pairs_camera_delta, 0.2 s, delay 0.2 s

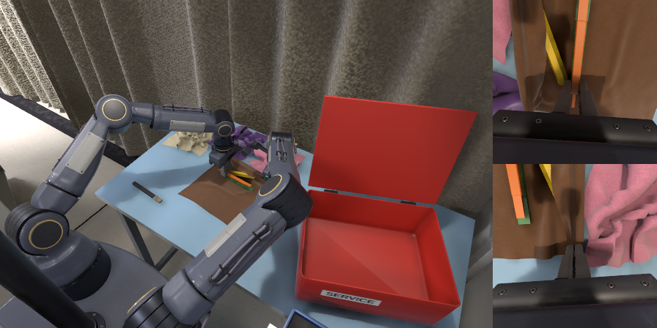R 97 57 1112, -2 53 85, 53 -72 45, 1. L -76 27 1144, 0 70 72, -58 58 -57, 11. Base. Camera 868, 0 -70 -72

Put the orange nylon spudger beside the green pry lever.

R: position x=+0 y=+0 z=+0 grip=-1 | L: position x=+0 y=+0 z=+0 grip=+15 | base forward=+0 left=+0 turn_left=+0.0
